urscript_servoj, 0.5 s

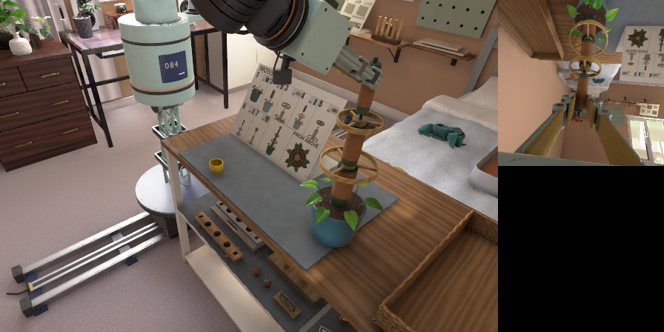R joints 18 62 56 59 85 -120, 1047 -36 471, 11 86 -50, -99 13 0, 28. Torso joints 317. Camera 1377 -596 698, -62 51 -60, 62 78 2
servoj([0.3221, 1.0895, 0.9811, 1.0251, 1.4754, -2.0910])
rq_move(214)
set_torso([0.317])

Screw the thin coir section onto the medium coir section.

servoj([0.3215, 1.0974, 0.9808, 1.0238, 1.4724, -2.0962])
rq_move(232)
